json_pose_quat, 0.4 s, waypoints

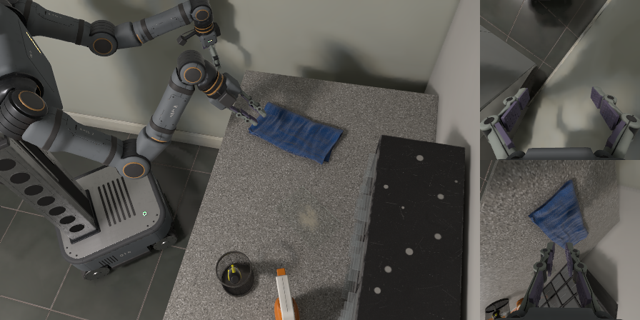R 609 -374 974, 52 -34 -79, 84 7 53, 20. L 623 75 763, 0 0 -100, 0 100 0, 106. Camera 384 -1047 1949, 12 50 -86, 91 -40 -11
{"right": {"position": [0.609, -0.374, 0.974], "rotation": [0.319, 0.678, 0.658, 0.074], "gripper": 0.020}, "left": {"position": [0.623, 0.075, 0.763], "rotation": [0.001, 0.000, -1.000, -0.001], "gripper": 0.106}}

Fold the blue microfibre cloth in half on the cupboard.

{"right": {"position": [0.699, -0.528, 0.948], "rotation": [0.246, 0.518, 0.801, 0.174]}}
